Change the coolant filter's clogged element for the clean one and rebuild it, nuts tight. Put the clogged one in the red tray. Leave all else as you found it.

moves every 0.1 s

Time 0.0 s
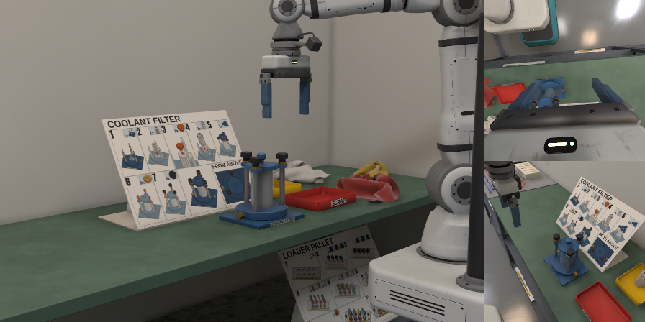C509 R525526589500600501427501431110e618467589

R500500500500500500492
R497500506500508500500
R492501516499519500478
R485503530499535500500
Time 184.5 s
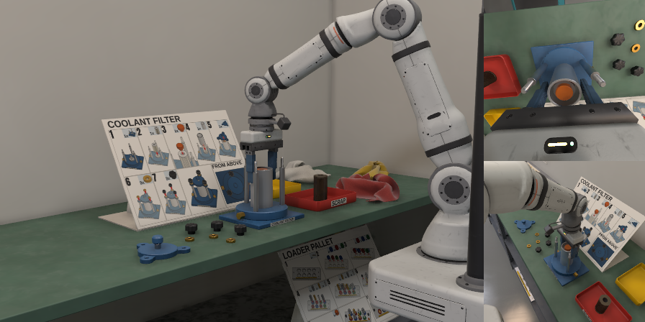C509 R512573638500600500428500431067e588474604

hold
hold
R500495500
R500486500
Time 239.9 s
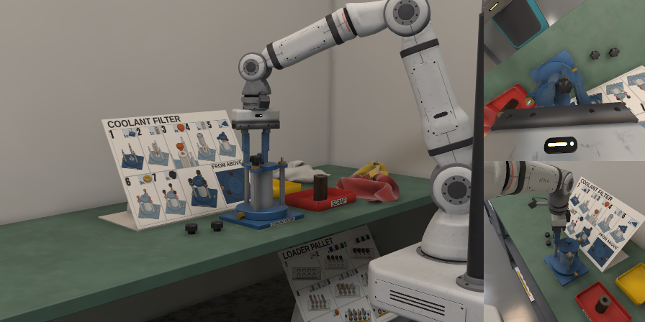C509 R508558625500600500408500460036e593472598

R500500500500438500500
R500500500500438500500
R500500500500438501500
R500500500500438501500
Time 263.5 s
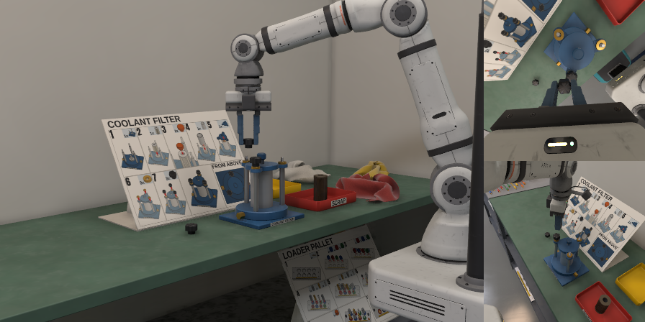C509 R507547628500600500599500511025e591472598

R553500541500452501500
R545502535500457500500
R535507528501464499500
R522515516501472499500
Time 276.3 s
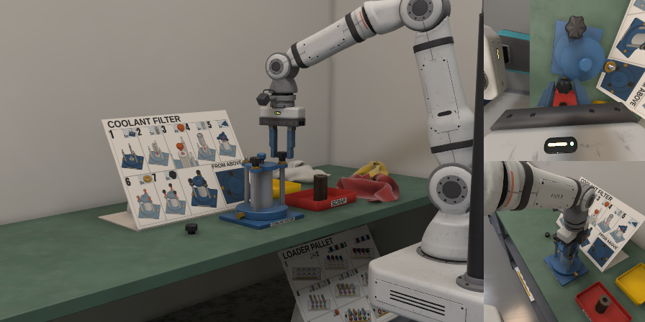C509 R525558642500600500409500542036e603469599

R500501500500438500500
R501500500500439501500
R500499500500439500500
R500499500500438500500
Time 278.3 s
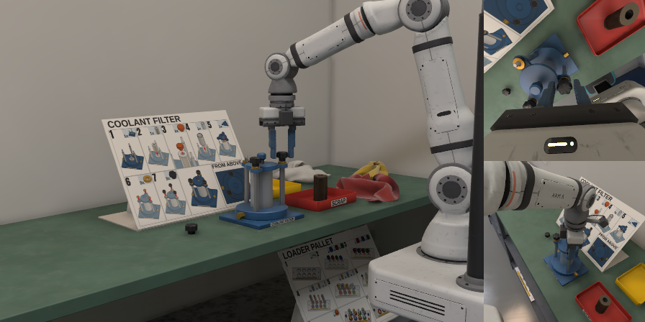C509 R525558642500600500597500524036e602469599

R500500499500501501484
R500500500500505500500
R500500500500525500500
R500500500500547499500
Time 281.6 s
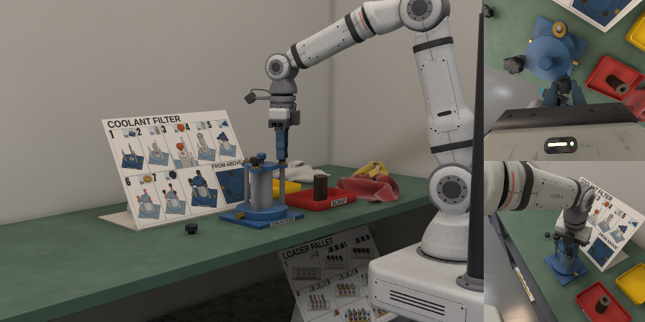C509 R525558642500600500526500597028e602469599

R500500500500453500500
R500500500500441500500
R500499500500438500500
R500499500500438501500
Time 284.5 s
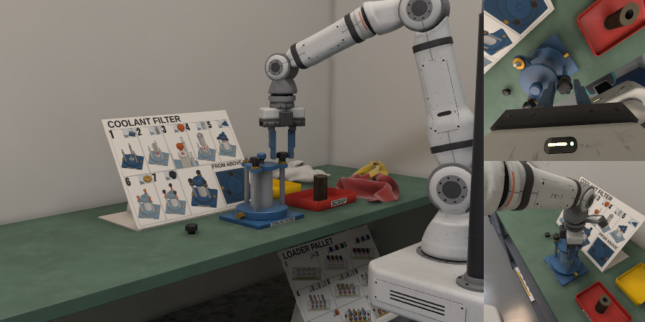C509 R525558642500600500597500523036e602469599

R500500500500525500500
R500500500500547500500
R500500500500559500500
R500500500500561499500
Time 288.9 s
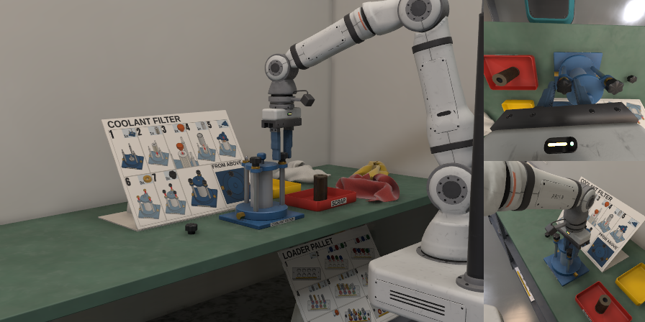C509 R525559642500600500444500417036e602469600

R500499500500438501500
R500500500500438501500
R500500500501439500500
R500500500501439500500
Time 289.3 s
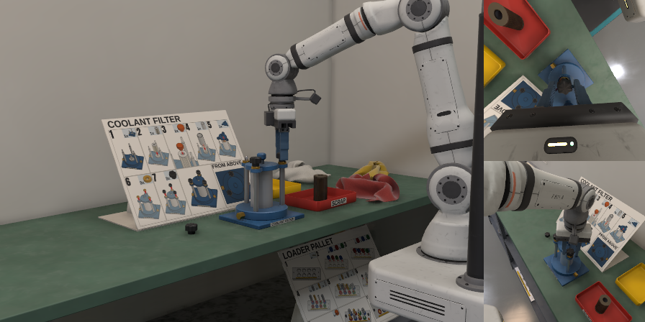C509 R525558642500600500527500404036e602469599

R500499499500438500500
R500500500500438501500
R500500500500438501500
R501500500500438501500
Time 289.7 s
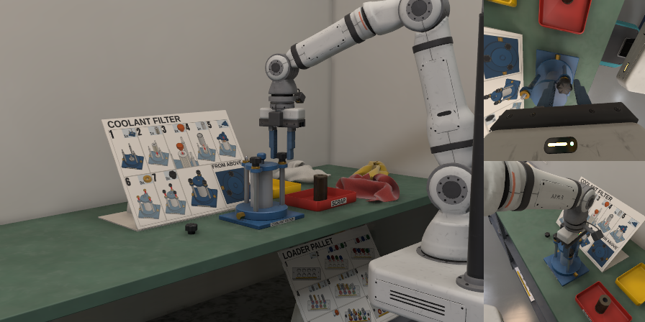C509 R525558642500600500591500459036e602469599

R500500500500438500500
R500500500500443500500
R500500500500463500500
R500500500500485501500
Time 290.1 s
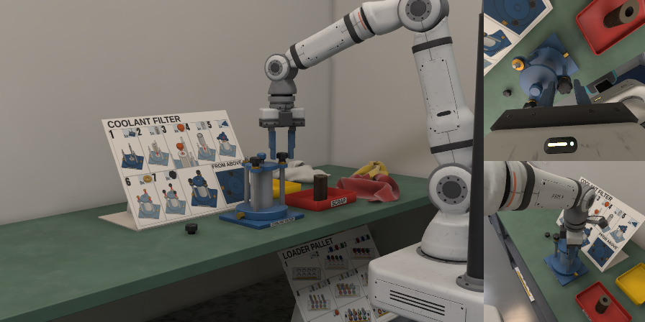C509 R525559642500600500597500523036e602469600

hold
hold
R500499500500500500464
hold
hold
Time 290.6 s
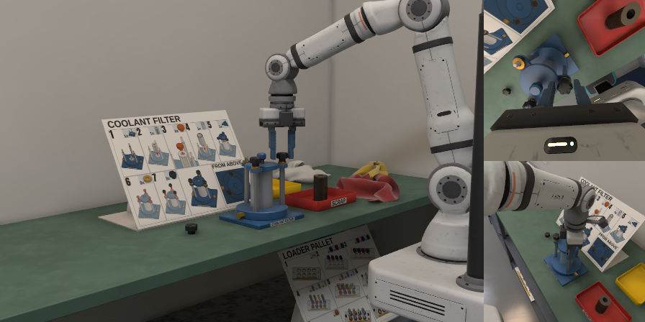C509 R525558642500600500597500524034e602469599

hold
R500500500
hold
R500500500500504500500
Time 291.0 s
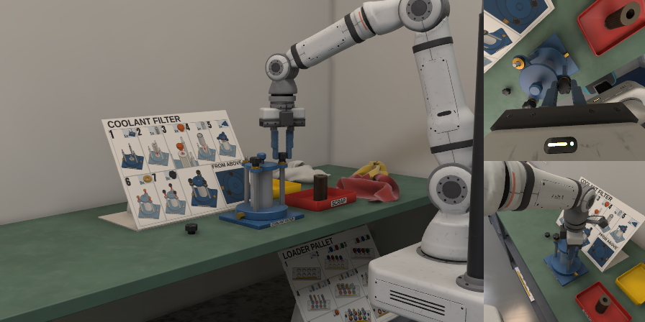C509 R525558642500600500597500524025e602469599

R500500500500523500500
R500500500500544499500
R500500500500555499500
R500500500500558499500
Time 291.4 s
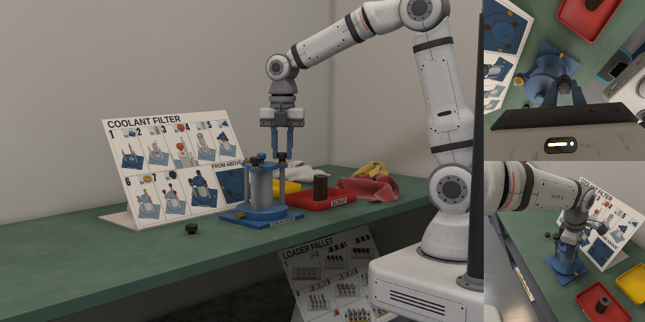C509 R526558642499600500597500474025e603469599

R500500500500558499500
R500500500500558499500
R500500500499558499500
R500500500499558499500
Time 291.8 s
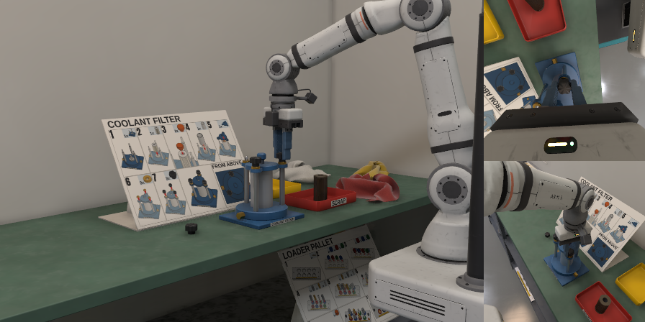C509 R526558642499600501547501412025e603469599

R500500500499558499500
R500500500499559499500
R500500500499559499500
R500500500498558499500
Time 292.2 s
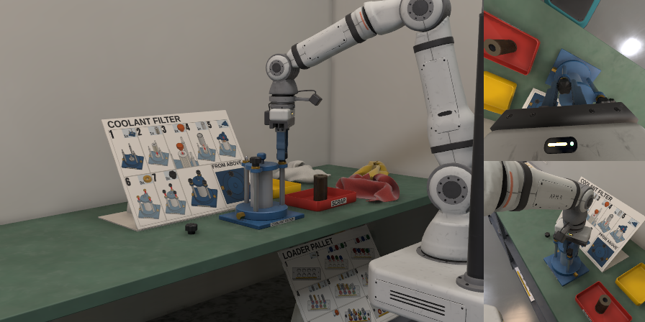C509 R526558642500600501467501406025e603469599

R500500500498558499500
R500500500499558500500
R500500500499559500500
R500500500499559500500
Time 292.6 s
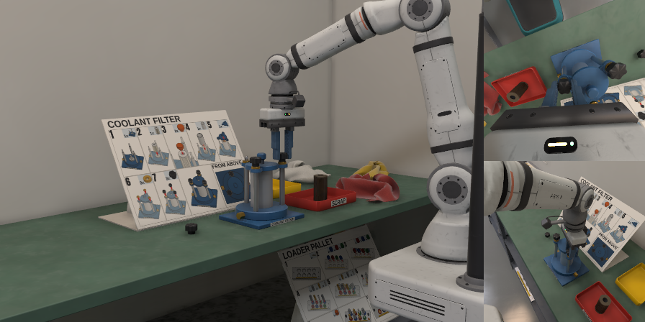C509 R526559642500600501408500460025e603469599

R500500500499558500500
R500500500499557500500
R500500500499551500500
R500500500499544500500
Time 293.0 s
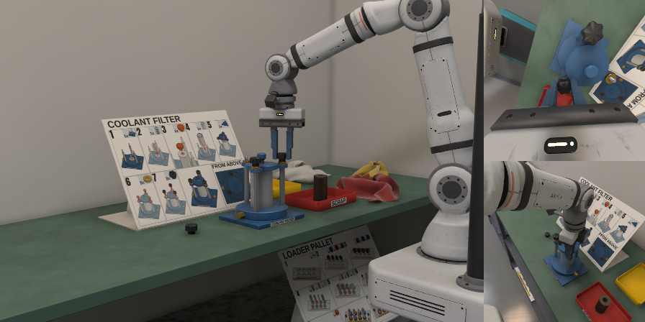C509 R525559642500600501407500536025e602469599

R500500500499536500500
R500500500499530500500
R500500500499525500500
R500500500499521500500
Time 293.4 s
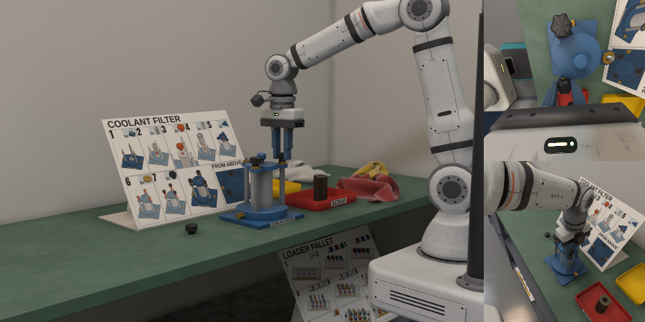C509 R525559642500600501430500571025e602469599

R500500500499513500500
hold
hold
R500500500499503500513
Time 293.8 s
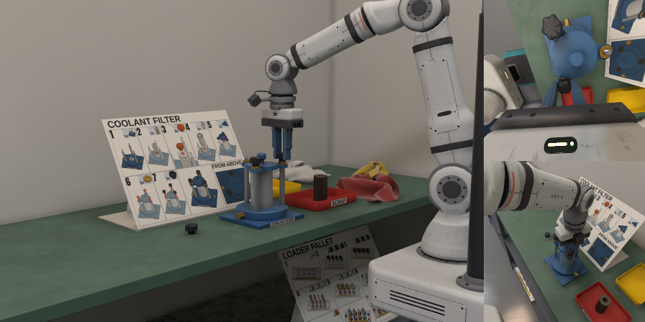C509 R525559642500600501437500578025e602469599

hold
hold
hold
R500499500
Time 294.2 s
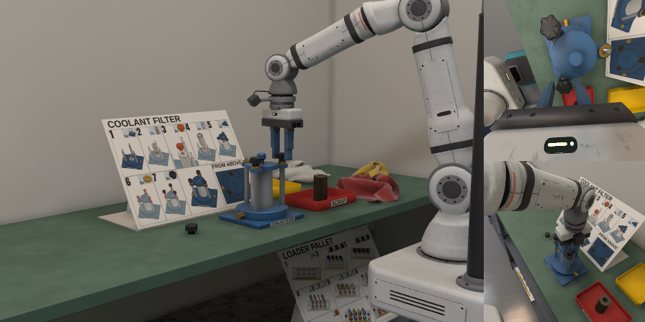C509 R525559642500600500439500579038e602469599

R500492500
R500483500
R500477500
R498478499500498500500
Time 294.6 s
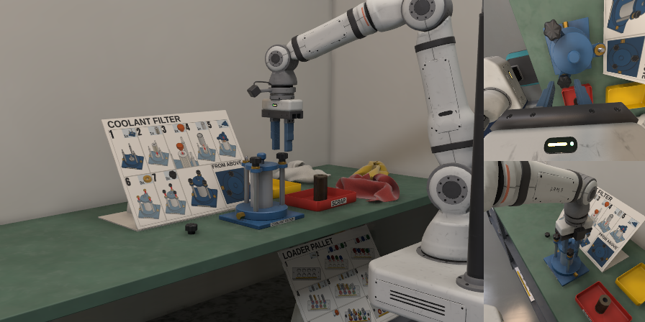C509 R525552642500600500439500579038e604469599

R490484494500491500500
R480490487500481500500
R465496476500468500500
R453500468500458500500
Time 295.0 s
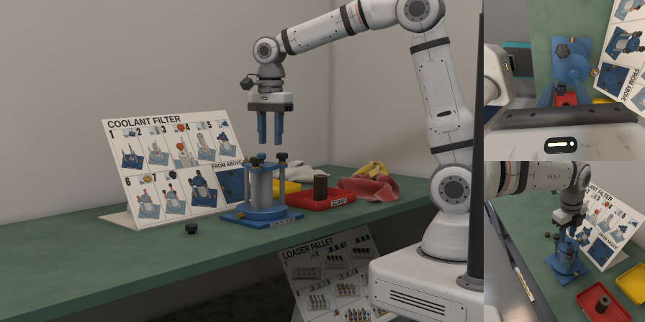C509 R515548635500600500417500555038e600470599

R445502464500453501500
R444504463500451501500
R445509463500450501500
R446516463500450500500
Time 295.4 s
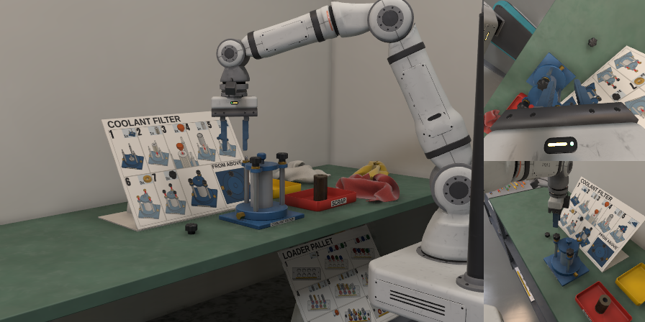C509 R493551620500600501401500489038e584475599

R448525465499450500500
R452534468499450501503
R459545473499450501500
R468553478499450501500
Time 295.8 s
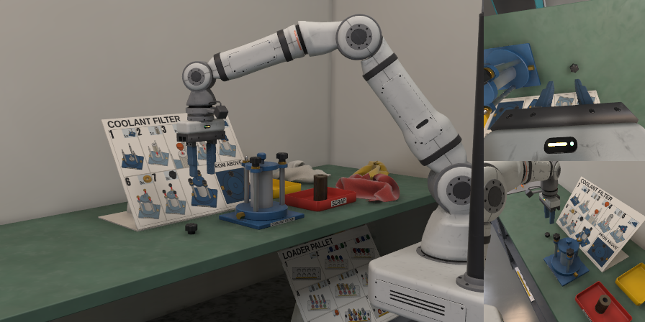C509 R474565608501600500432501427041e565484597

R477559485499451501500
R486559490500455501500
R494548496500465501500
R498533498500475501500
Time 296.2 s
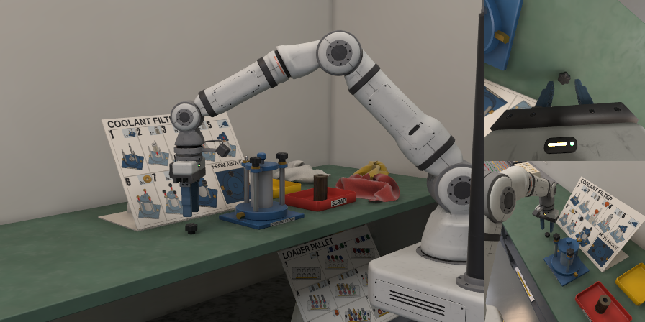C509 R468587604501600500482500402041e554493596

R500516500500487501500
hold
hold
hold
hold
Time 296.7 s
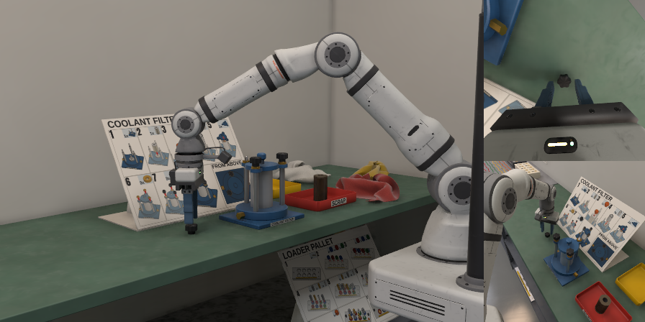C509 R468590604500600500490500401041e553494596

R500507500500500500497
R500514501
R501516501
R501512500
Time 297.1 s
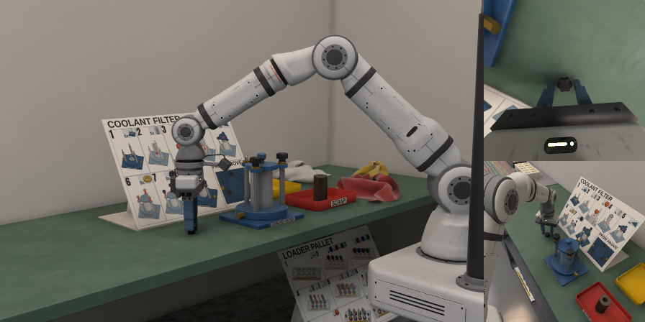C509 R469594605500600500490500401038e552495596

R501506500
R500503500
R500500500
R500500500500500500479
hold
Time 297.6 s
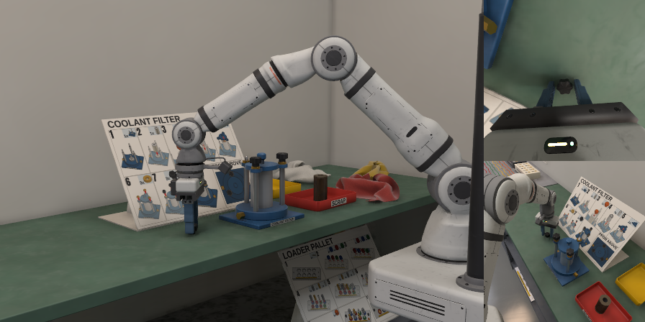C509 R469596605500600500490500401038e551496596

hold
R500499500
hold
hold
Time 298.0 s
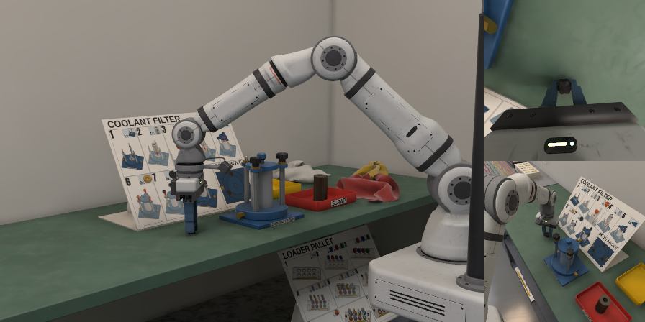C509 R468596605500600500490500401025e551496596

hold
R500500500500500500491
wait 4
R500489500500494500500
R501477500500486500500
R502459501500471501500
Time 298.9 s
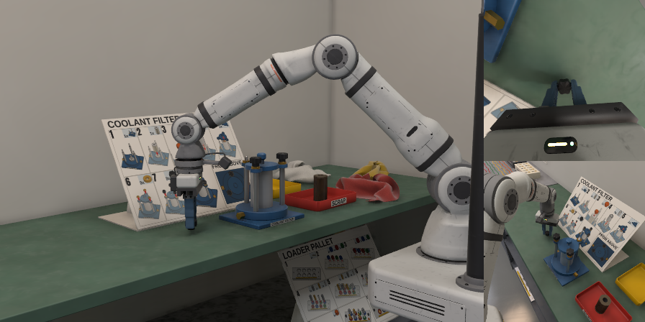C509 R468591605500600500499500400025e553494596

R503447504500458500500
R505438508500449500500
R509437513500446500500
R515441521500445500500
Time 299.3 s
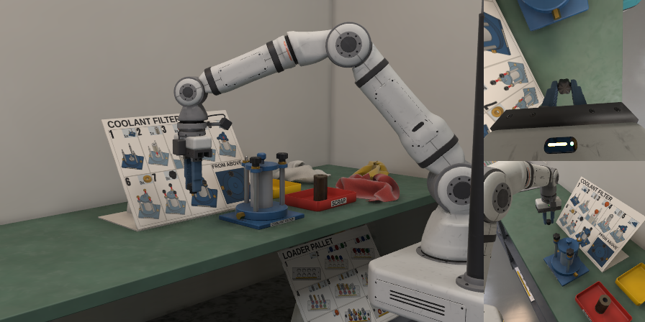C509 R471568608500600500561500420025e561488596

R521447530500445500500
R529460539500445500500
R534472546500445500500
R538486550500444500500
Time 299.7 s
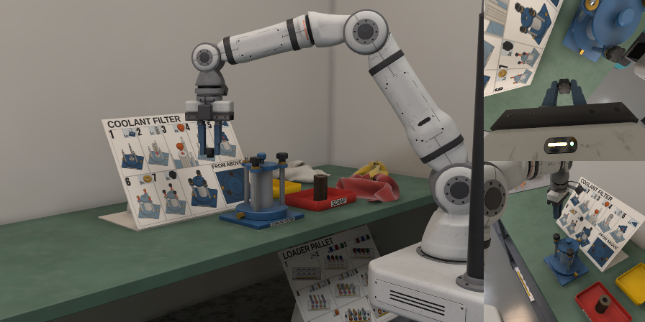C509 R482551622500600500599500485025e572481601

R539495552500445500500
R539502552500446501500
R536504548501450501500
R527509535501460500500
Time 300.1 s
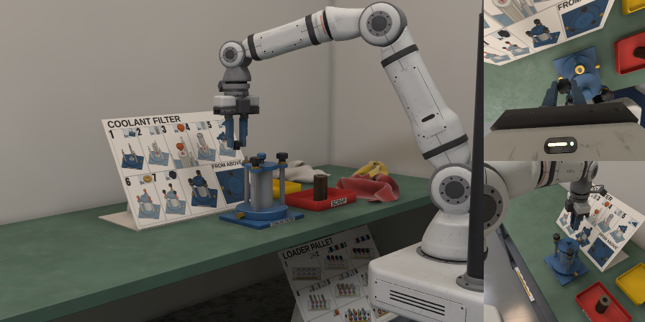C509 R498550643499600499582501557025e582477606

R516512521501472500500
R507509509501485500500
R502503503
hold
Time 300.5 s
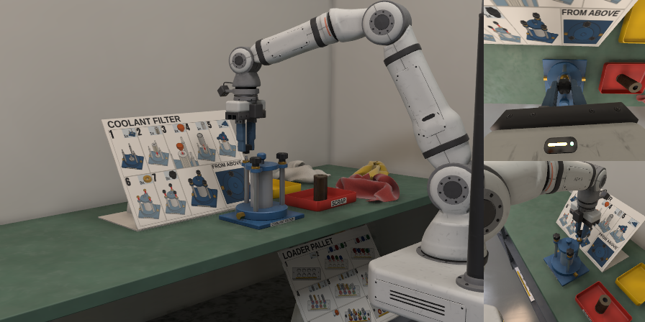C509 R502554649500600500565500576025e584476608

R500500500
hold
R500502500
R500504500
R500505500
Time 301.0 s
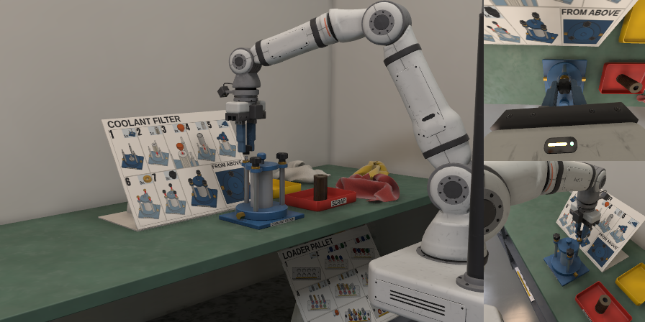C509 R502555649500600500565500576025e584476608

R500504500
R500504499
R500505499
R500505500
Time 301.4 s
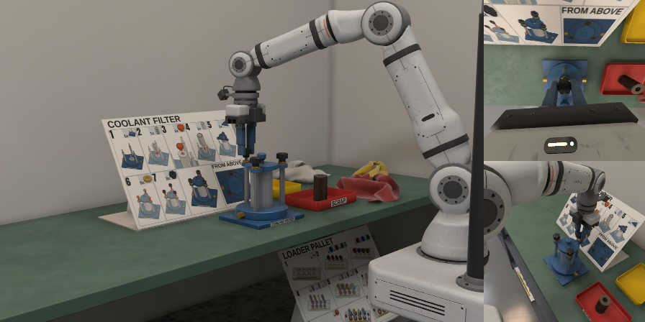C509 R502557648500600500565500576025e583476608

R500504500
R500502500
R500502500499500500500
hold
hold
R500500500500500500500
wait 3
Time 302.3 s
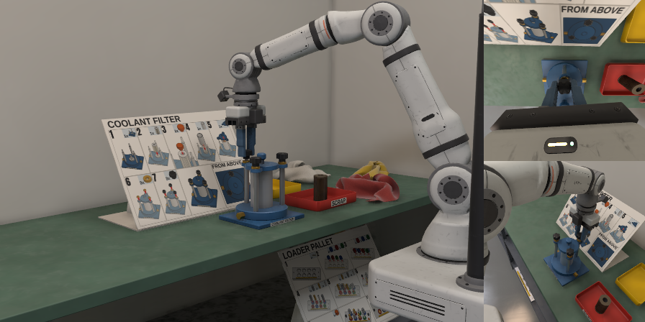C509 R502557649500600501565500576025e583477608

R500501500499523500505
R500501500499546500500
R500501500499558499500
R500501500499559499500
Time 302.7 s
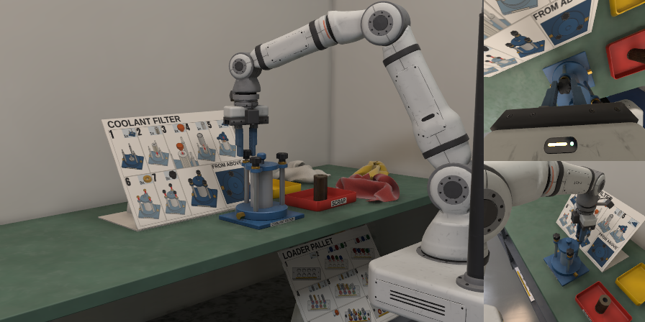C509 R502557649500600500594500535025e583477608

R500501500499559499500
R500501500500559499500
R499501500500559499500
R499501500500559499500
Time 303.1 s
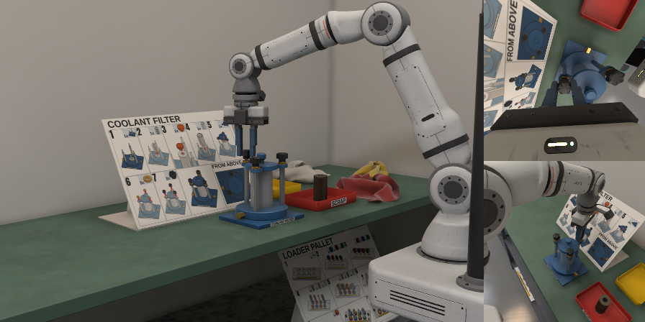C509 R502557649500600500589500454025e583477608

R499501500500559499500
R499501500499559499500
R499501500499559499500
R499501500499559499500
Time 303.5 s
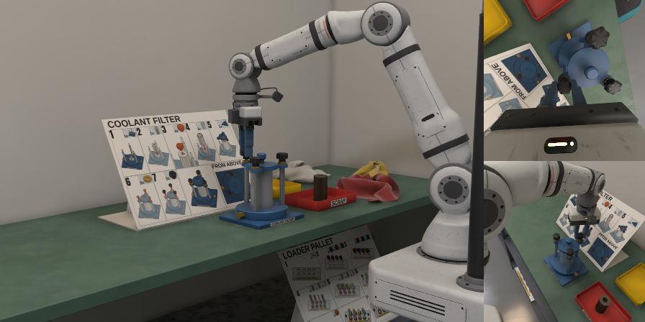C509 R502557649500600500526500403025e583477608

R499501500500559499500
R499501500500559499500
R499501500499559500500
R499501501499559500500
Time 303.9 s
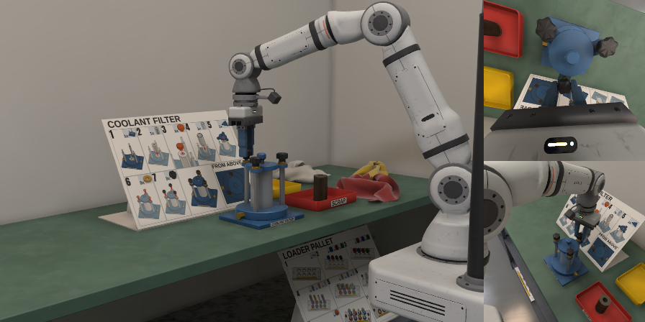C509 R502557649500600500446500416025e583477608

R499501501499559499500
R499501501499559499500
R499501501500559500500
R500501501500559500500
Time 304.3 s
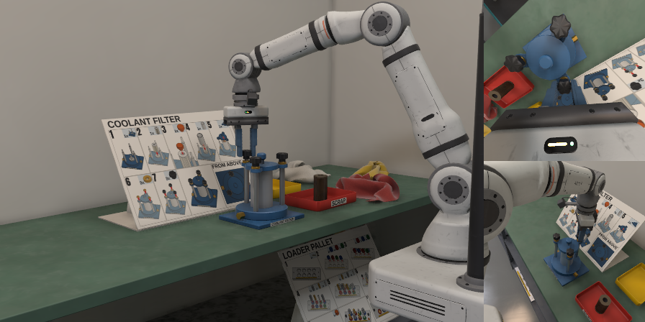C509 R502558649500600500401500483025e583477608

R500501501500559499500
R500501501500559499500
R500501501500559499500
R500501501500559499500
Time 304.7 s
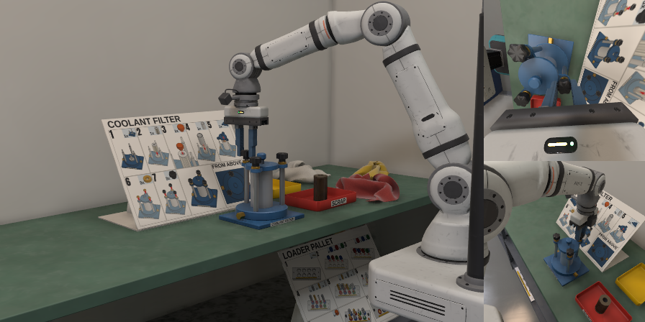C509 R502558649500600500421500562025e583477608

R500501501500559499500
R500501500500559499500
R500501500500559499500
R500501500499555499500
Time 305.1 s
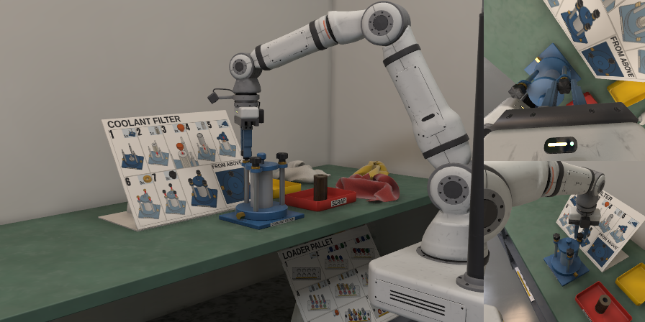C509 R502558649500600500493500600025e583477608

R500501500499536499500
hold
hold
hold
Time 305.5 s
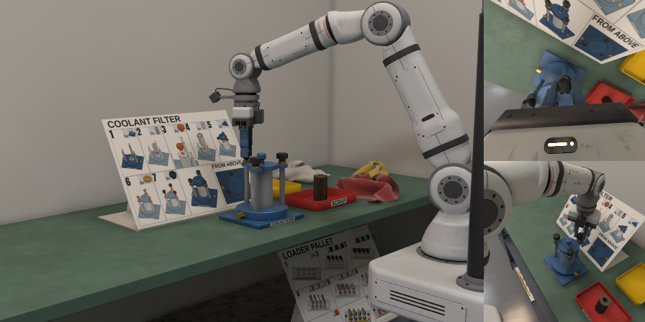C509 R502558649500600500524500597025e583477608

R500501500500499500511
R500500500500495500500
R500500500500475500500
R499499500500453500500
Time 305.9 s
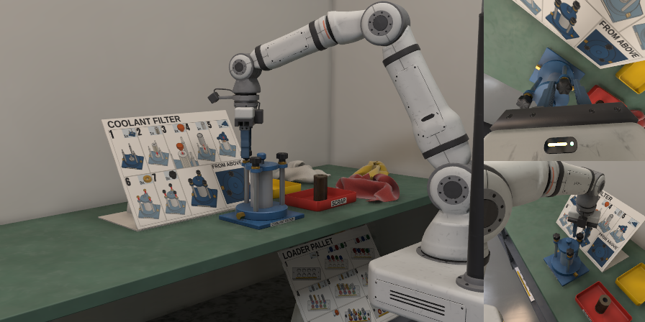C509 R502558649500600500502500600036e583477608

R500500500500441500500
R500500500500438500500
R501500500500438500500
R500499500500438501500
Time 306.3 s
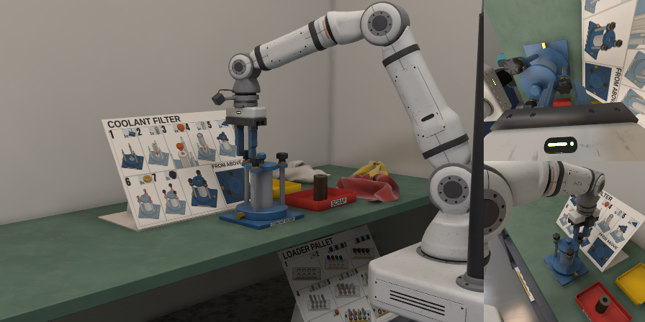C509 R502558649500600500425500566036e583477608

R500500500500438501500
R500500500500438500500
R500500500500438500500
R500500500500439500500
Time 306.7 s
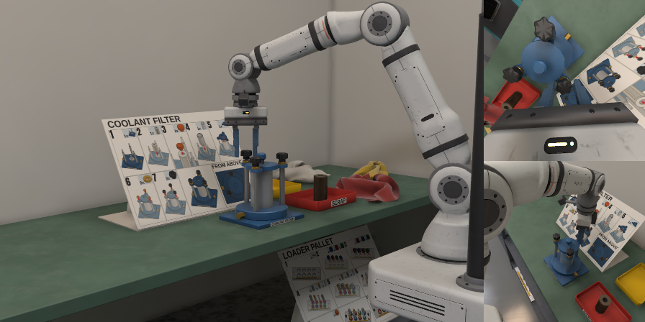C509 R502558649500600500401500485036e583477608

R501499500500439501500
R500499500500438501500
R500500500500438500500
R500500500500438500500
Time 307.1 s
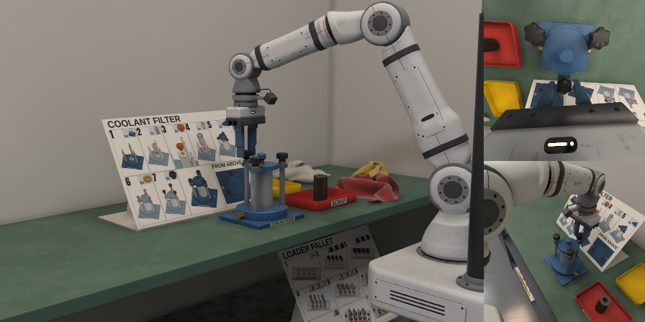C509 R502558649500600500447500415036e583477608

R500500500500438500500
R500500500500438501500
R500500500500439501500
R500500500500439501500
